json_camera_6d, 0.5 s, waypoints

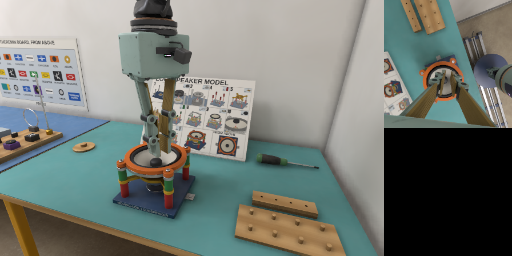R -76 39 496, -1 93 36, -72 24 -65, 18. Camera 375, 2 -93 -36
{"arm": {"position": [-0.076, 0.039, 0.496], "rotation": [0.690, 0.267, -0.673, -0.724, 0.238, -0.648], "gripper": 0.018}}

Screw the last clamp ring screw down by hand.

{"arm": {"position": [-0.087, 0.031, 0.516], "rotation": [0.999, 0.031, -0.026, -0.036, 0.359, -0.933], "gripper": 0.018}}
